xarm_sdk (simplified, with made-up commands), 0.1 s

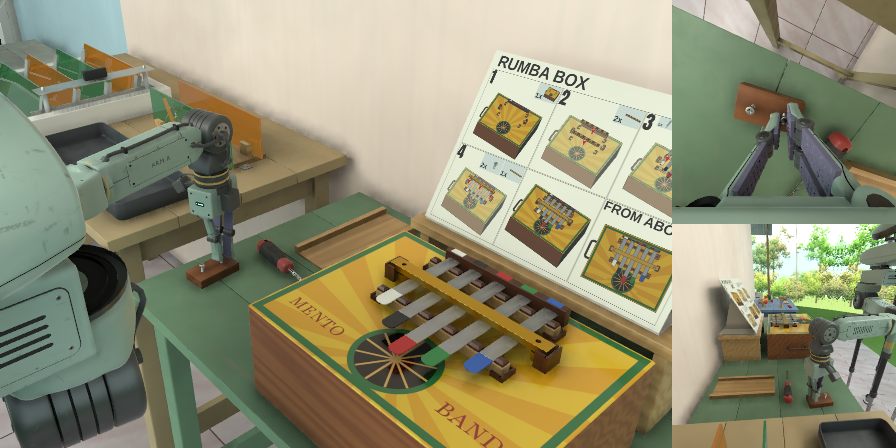R 658 470 46, 1 0 -100, 92 38 0, 7. Base. Camera 105 -510 737, 57 66 -50, 75 -66 0
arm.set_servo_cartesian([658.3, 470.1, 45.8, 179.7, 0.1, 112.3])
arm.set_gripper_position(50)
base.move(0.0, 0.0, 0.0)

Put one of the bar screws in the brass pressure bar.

arm.set_servo_cartesian([658.3, 470.1, 59.8, 179.7, 0.2, 112.4])
arm.set_gripper_position(0)
base.move(0.2, 0.1, 0.0)
